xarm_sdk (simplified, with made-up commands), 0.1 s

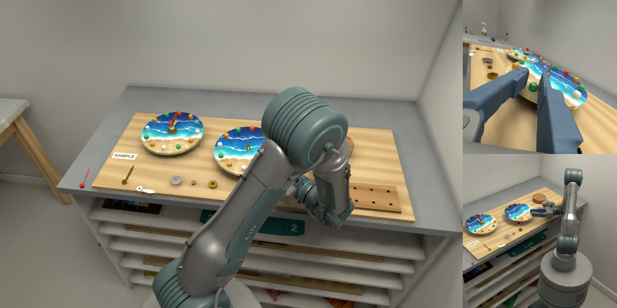R 458 -85 87, 57 82 -4, 82 -57 -1, 21. Base. Camera -201 -171 789, 68 19 -71, 21 -98 -5
arm.set_servo_cartesian([458.5, -84.6, 87.2, -169.6, -87.9, 45.0])
arm.set_gripper_position(200)
base.move(0.0, 0.0, 0.0)

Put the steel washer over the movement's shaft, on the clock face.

arm.set_servo_cartesian([459.6, -83.1, 100.0, -198.2, -86.8, 74.5])
arm.set_gripper_position(275)
